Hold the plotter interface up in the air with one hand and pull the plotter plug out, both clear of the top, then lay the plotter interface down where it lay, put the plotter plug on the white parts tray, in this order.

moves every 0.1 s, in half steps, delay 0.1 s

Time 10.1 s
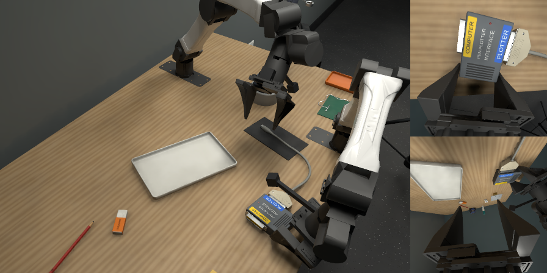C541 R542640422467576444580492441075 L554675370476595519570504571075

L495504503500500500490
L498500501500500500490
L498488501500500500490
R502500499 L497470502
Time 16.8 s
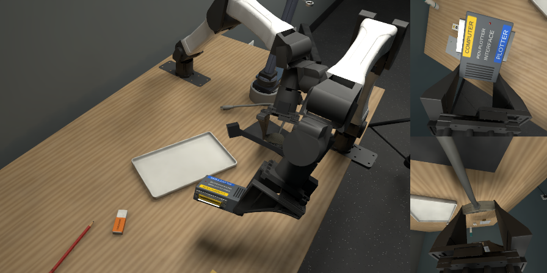C541 R557661428483588455591497460061 L524636358451582471529547583069

hold
hold
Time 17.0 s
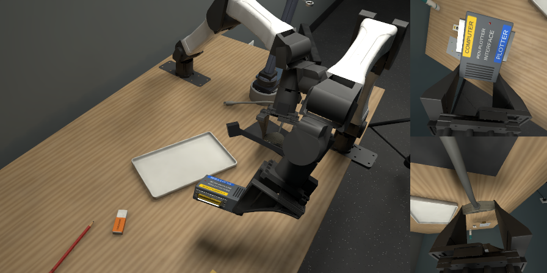C541 R556662428483589457591498459061 L524635358451582470529547583069

hold
hold
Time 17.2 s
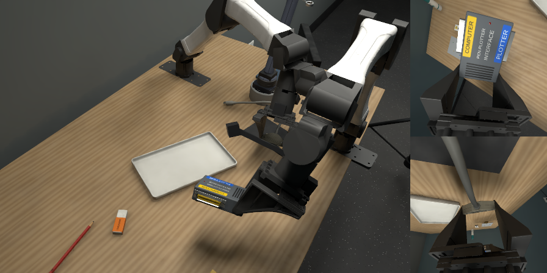C541 R554662428482589458591498458061 L523635358451582470528548583069

R488492501498504501500 L507478500497506507500
R474492498498508501500 L530484508504512502500
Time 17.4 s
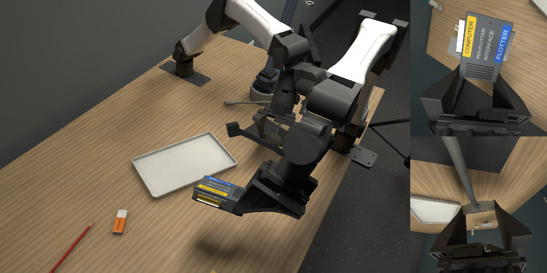C541 R554662428482589458591498458061 L523635358451582470528548583069

R459492497497512502500 L559492522513520494500
R447492494494516502500 L581496528516524488500
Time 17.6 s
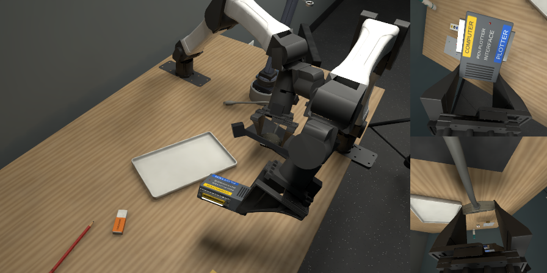C541 R552662428480589458589499455061 L528637359452584475533543584069

R440490491492520503500 L592494530518526487500
R437490490492520503500 L592500530520528486500
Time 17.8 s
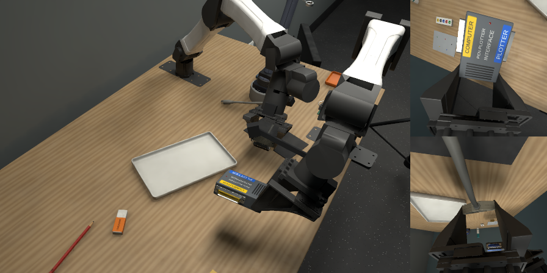C541 R548662428478588459588499452061 L534638362455588483540537584069

R439492489492520503500 L588520528521528485500
R440494491492518503500 L580542527521528485500
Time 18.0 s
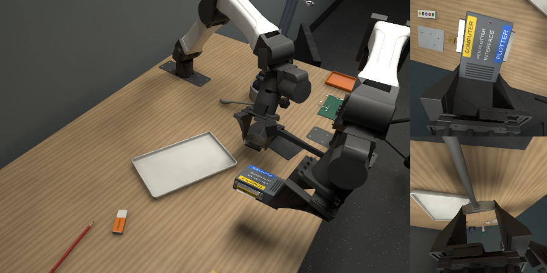C541 R541662427473587459584499445061 L546640366462592495552526582069

R440494491492518503500 L557566521523528484500
R441494493492518503500 L532582514523526484500
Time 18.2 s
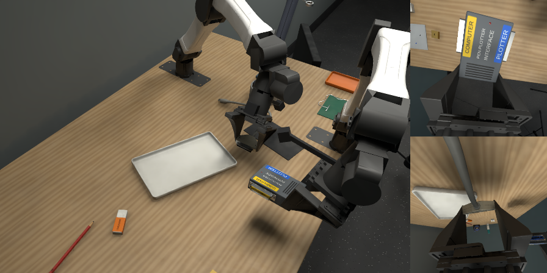C541 R536662426470586459580499440061 L554645368468595505560516578069

R438494492492520503500 L513590508519520489500
R438494492493520505500 L507586503513512494500
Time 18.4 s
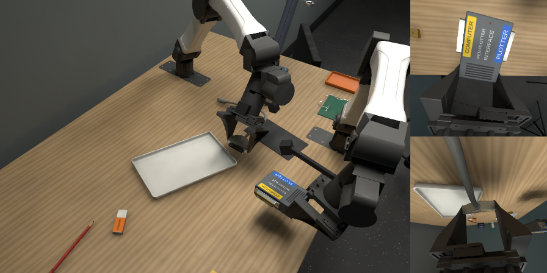C541 R532662425468585459578499437061 L556652369474596512566509574069

R437494490493520505500 L500574503
R439494489492520503500 L498564504
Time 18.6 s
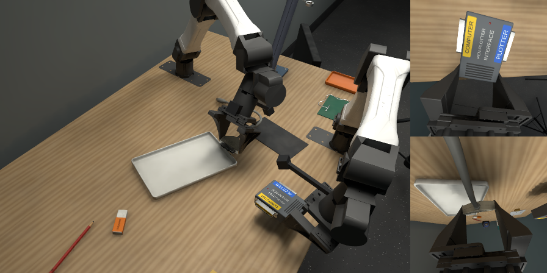C541 R525663425463584460572499431061 L558663369478596518570503571069

R445494492492518503500 L496552505
R451492493492514503500 L493540505
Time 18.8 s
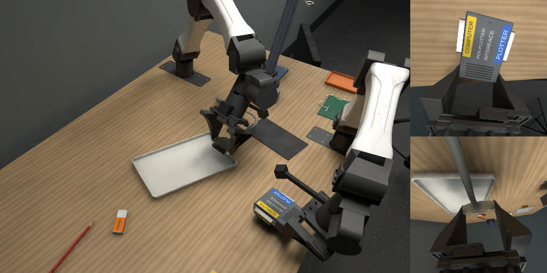C541 R519663424460583462568499427061 L558669369478596518570503571069

R463492492494512502500 L493528505
R471492494496510501500 L496518505502500503510
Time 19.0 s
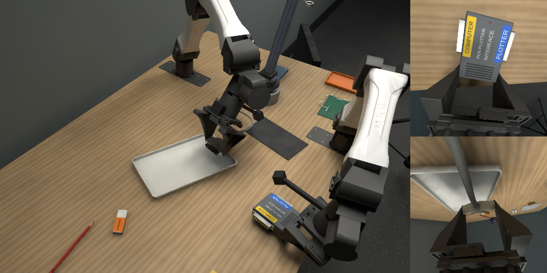C541 R515663423457582462565499424061 L558673369478596518570503571069

L495508506
L493502507
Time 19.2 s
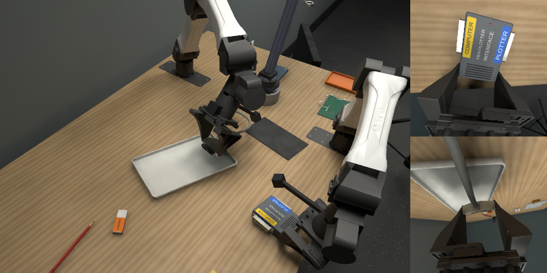C541 R513663423456582463563498422061 L558675369478596518570503571075

R496492498
hold
hold
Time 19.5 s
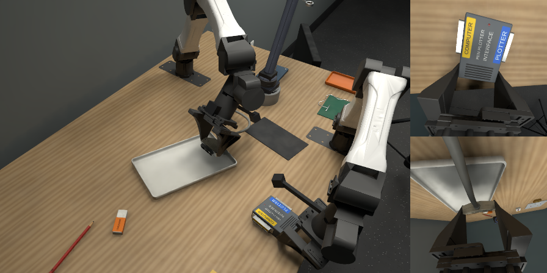C541 R513663423456582463563498422061 L558675369478596518570503571075

R477496494495506503500 L502482496
R454504493493514505500 L509462491500498503500
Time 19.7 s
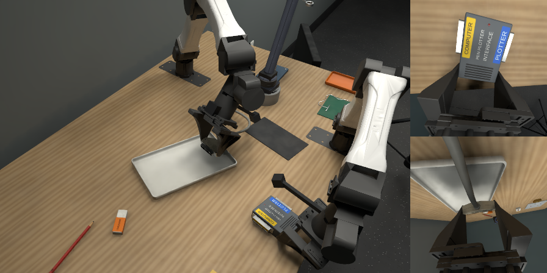C541 R513663423456582463563498422061 L558675369478596518570502571075

R430512491492522506500 L510436486
R421520489491526504500 L511422492
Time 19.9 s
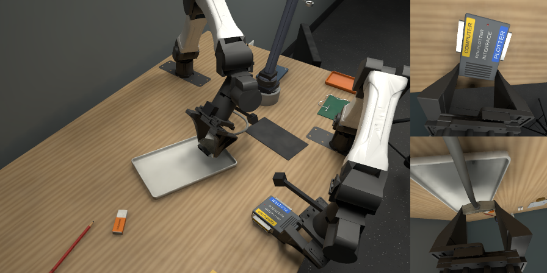C541 R509664422454581464560498420061 L559672368478596518570502571075

R431530489491522504500 L502422528
R453540492492514503500 L491432575
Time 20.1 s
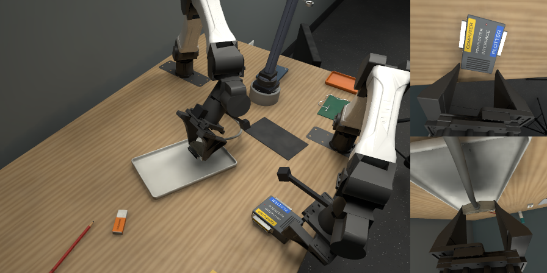C541 R504666422451580466555498417061 L560668368478596518570502572075

R475542496497508502500 L489446598
R489540498 L488458601500502500500
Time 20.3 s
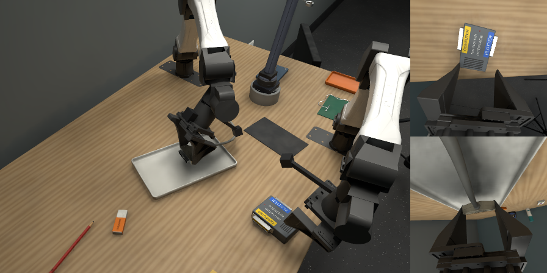C541 R497670421447578467549496413061 L559660373477596518570503572075

R496536505503502500500 L493472588
R497532510504500499500 L497480573503500500500
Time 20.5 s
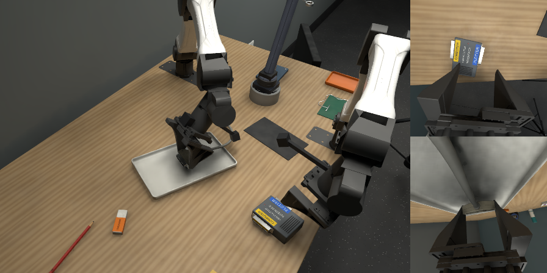C541 R496674421447578467548496412061 L558655383477596518570503571075

R497522510 L501488546
hold
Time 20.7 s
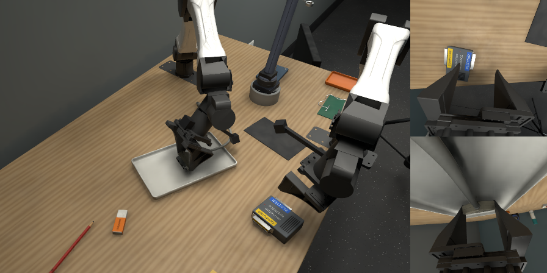C541 R496675421447578468548496412061 L558653390478596518570503571075

L499496506500500500500
L498498504
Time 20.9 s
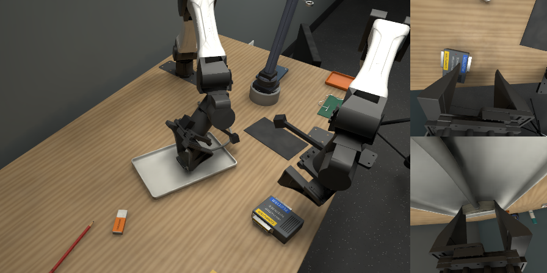C541 R496675421447578467548495413061 L558653392478596519570503571075

hold
hold
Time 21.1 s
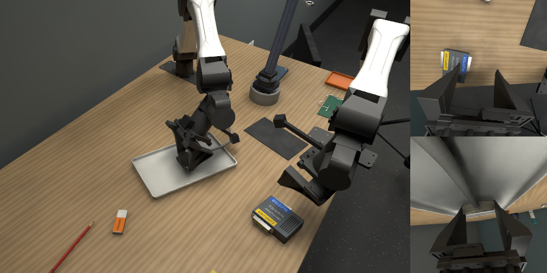C541 R496675421447578467548496413061 L558653392478596519570502571075

hold
hold
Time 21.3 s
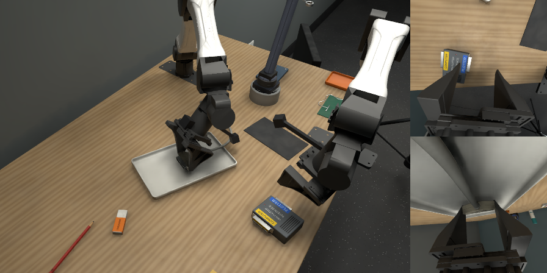C541 R496675421447578467548496413061 L557653392478596519570502571075

hold
hold
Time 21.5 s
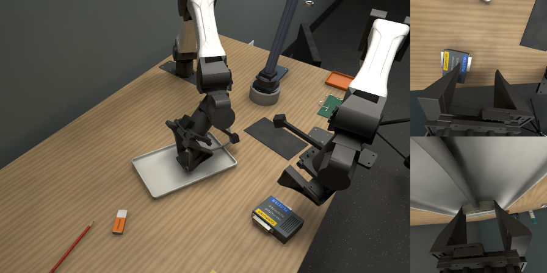C541 R496675421447578467548496413061 L557653392478596519570502571075

hold
hold
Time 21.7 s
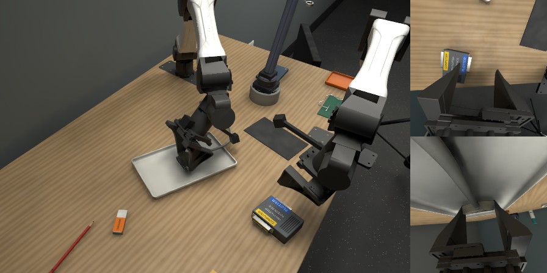C541 R496675421447578467548496413061 L557653392478596519570502571075

hold
hold
hold
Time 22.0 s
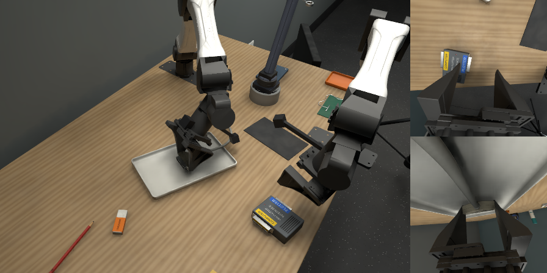C541 R496675421447578467548496413061 L557653392478596519570502571075

hold
hold
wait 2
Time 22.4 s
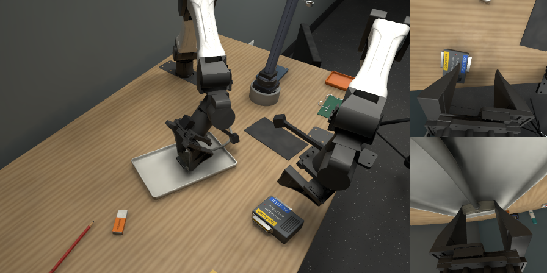C541 R496675421447578467548496413061 L557653392478596519570502571075

hold
hold
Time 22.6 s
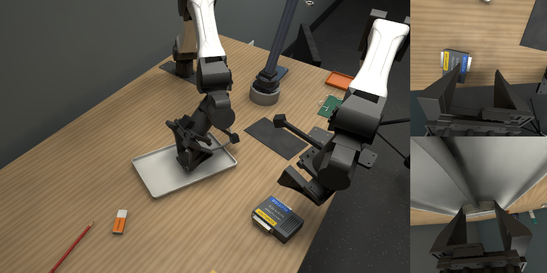C541 R496675421447578467548496413061 L557653392478596519570502571075

hold
hold
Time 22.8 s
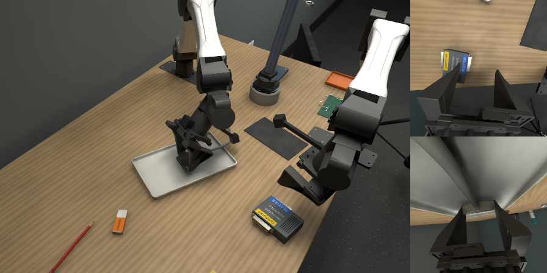C541 R496675421447578467548496413061 L557653392478596519570502571075

hold
R500500500500500500500
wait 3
R500502500500500500514
hold
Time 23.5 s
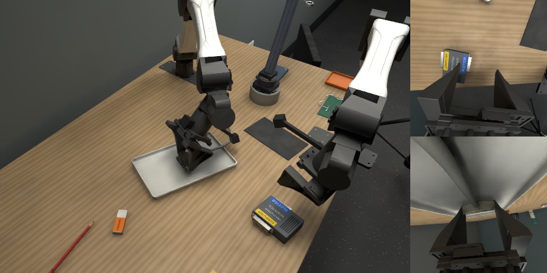C541 R496675421447578467548495413061 L557653392478596519570502571075

hold
hold
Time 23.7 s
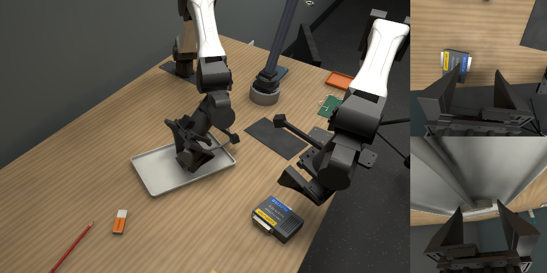C541 R496675420447578466549495413075 L557653392478596519570502571075

R499502506
R502496510507502500500
R504484517
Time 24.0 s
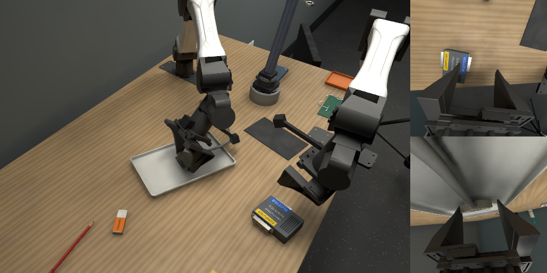C541 R496675420447578466548495413075 L557653392478596519570502571075

R510456518
R515430518
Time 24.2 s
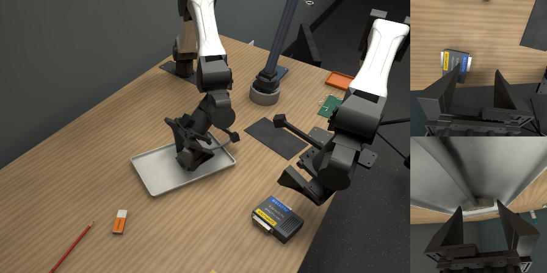C541 R497674422447578468548497412075 L557653392478596519570502571075

R513416530
R508416543
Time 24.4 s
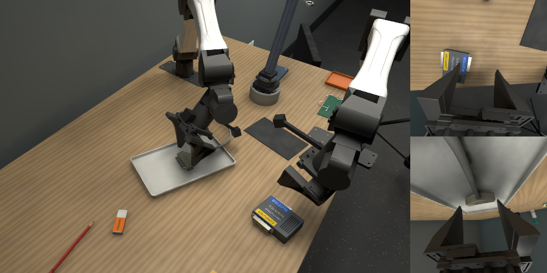C541 R497671423447579470547498412075 L557653392478596519570502571075

R504430544
R500448539
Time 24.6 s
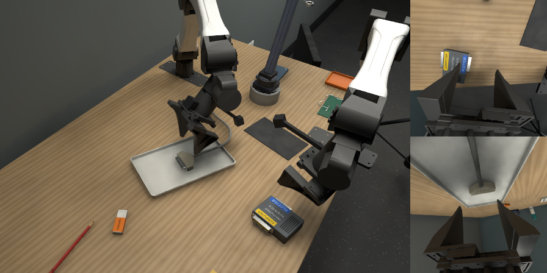C541 R499661427447579469548498412075 L557653392478596519570502571075

R498472526
hold
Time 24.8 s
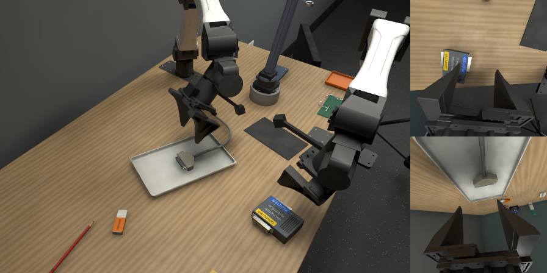C541 R499656431447579468548497412075 L557653392478596519570502571075

hold
hold
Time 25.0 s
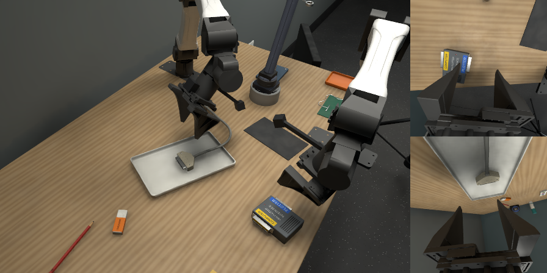C541 R499655432447579469548497412075 L557653392478596519570502571075

hold
hold
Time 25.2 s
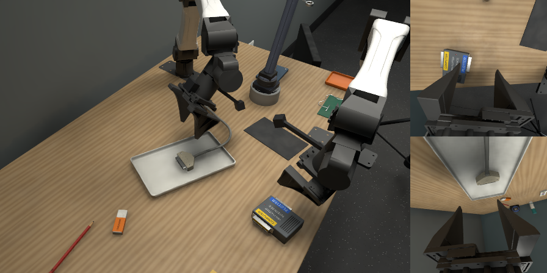C541 R499655432447579469548497412075 L557653392478596519570502571075

hold
hold
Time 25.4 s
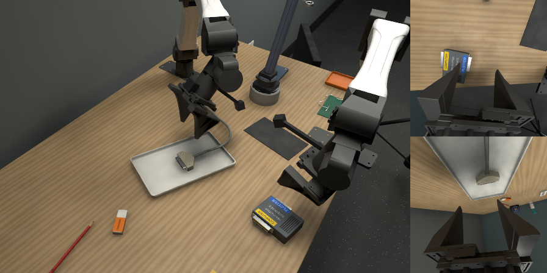C541 R499655432447579469548497412075 L557653392478596519570502571075

hold
hold
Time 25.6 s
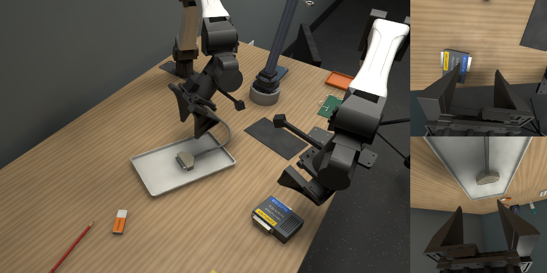C541 R499655432447579469548497412075 L557653392478596519570502571075

done
